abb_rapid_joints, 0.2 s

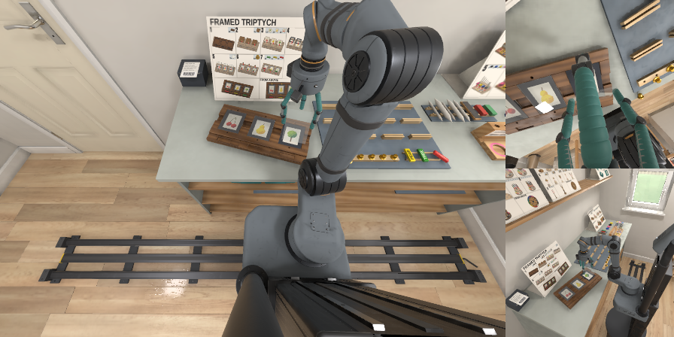R joints 7 -18 0 107 -30 90 -29, 474 9 88, -2 -7 -100, 24 -97 7, 105. Torso joints 549. Base. Camera 4 171 564, 47 1 -89, 3 -100 0
MoveAbsJ [7.2,-17.8,-0.3,106.6,-30.4,89.8,-28.8], vmax, fine, tool0;
g_MoveTo 104.9;
Set_torso [549.4];
Set_base [0.0,0.0,0.0];

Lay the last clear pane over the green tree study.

MoveAbsJ [6.3,-18.0,-0.5,108.3,-29.3,88.0,-27.1], vmax, fine, tool0;
g_MoveTo 102.0;
Set_base [0.0,0.2,0.0];
